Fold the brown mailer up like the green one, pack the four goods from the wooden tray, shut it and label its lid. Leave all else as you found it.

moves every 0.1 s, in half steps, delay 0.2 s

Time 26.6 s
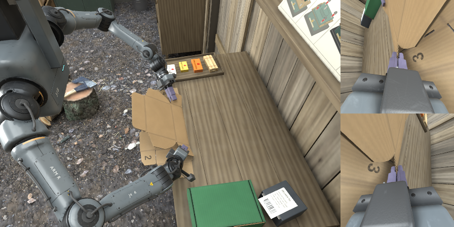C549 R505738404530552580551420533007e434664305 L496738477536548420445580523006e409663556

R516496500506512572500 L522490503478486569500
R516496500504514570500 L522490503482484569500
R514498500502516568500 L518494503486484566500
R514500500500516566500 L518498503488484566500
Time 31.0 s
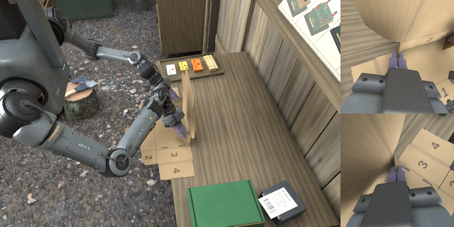C549 R506736418545577454433495426007e442691361 L500734475566570472463497407006e389695535

hold
R494504492504472506500 L496506498500494504500
R490502484506442510500 L496504496500486506500
R487502478506432510500 L498504492500482508500
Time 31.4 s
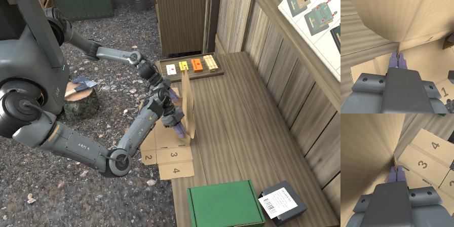C549 R506736418546577456435495424007e442691361 L500734475566570472463497407006e388695535

R491502478508432510500 L498504492500482508500
R495502480508432510500 L500504494502482508500
R497502480508432510500 L500504494502482508500
R501500482508436510500e389556525 L500504494502482508500
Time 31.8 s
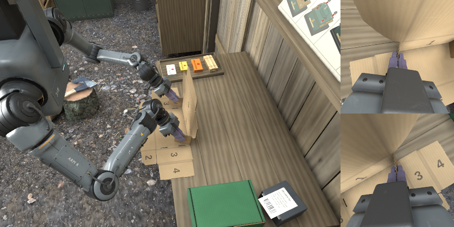C549 R504736414557581487481497402007e431696344 L500734474565574481476496403006e390697532

R503500482508440508536e408550569 L500504496502484506536
R502504486506460506500 L498504498500488504500
R498504492502484504500 L498506498
hold
